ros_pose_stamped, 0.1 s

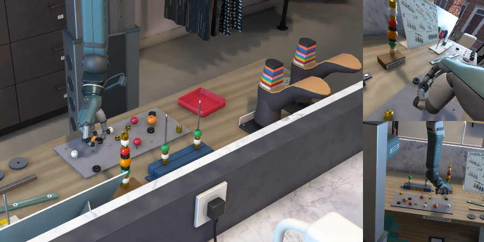R 520 -281 55, 34 18 -92, 47 -88 0, 9, tips 18 29 107, 18 63 108, 6 44 68. Base. Camera 1838 -828 1048, -72 44 -54, 50 86 4
pose: {position: {x: 0.5197, y: -0.2810, z: 0.0546}, orientation: {x: -0.951, y: -0.236, z: -0.193, w: 0.048}}
gripper: {position: 0.0092}
thumb: {thumb_x: 0.0178, thumb_y: 0.0291, thumb_z: 0.1066}
index: {index_x: 0.0177, index_y: 0.0629, index_z: 0.1081}
middle: {middle_x: 0.0063, middle_y: 0.0436, middle_z: 0.0684}
base: {forward: 0.0000, left: 0.0000, turn_left: 0.000}

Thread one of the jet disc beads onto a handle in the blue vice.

pose: {position: {x: 0.5370, y: -0.2434, z: 0.0935}, orientation: {x: -0.941, y: -0.273, z: -0.191, w: 0.055}}
gripper: {position: 0.0000}
thumb: {thumb_x: 0.0176, thumb_y: 0.0309, thumb_z: 0.1052}
index: {index_x: 0.0187, index_y: 0.0579, index_z: 0.1061}
middle: {middle_x: 0.0063, middle_y: 0.0436, middle_z: 0.0663}
base: {forward: -0.0001, left: 0.0000, turn_left: 0.000}
